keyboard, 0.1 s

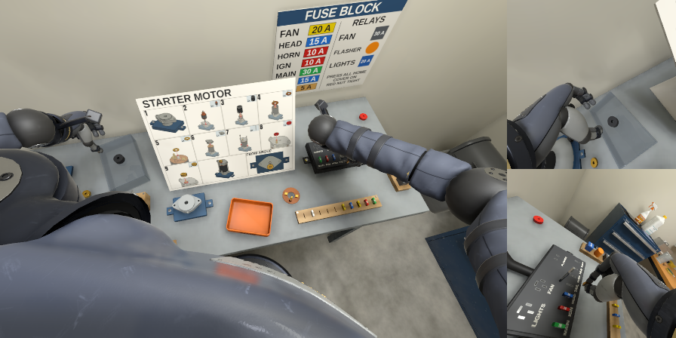R 298 636 362, 14 99 0, 99 -14 7, 0, tips 14 40 124, 16 54 125, 7 45 63, -10 43 56, -22 42 51. L -440 547 369, 0 100 0, 32 0 -95, 44, tips 15 -17 124, 23 -77 125, 6 -76 125, -10 -40 66, -21 -39 60. Base. Head 23 63. Camera 708, 0 89 45, 100 0 0

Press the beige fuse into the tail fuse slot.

R> a1 f5 w7
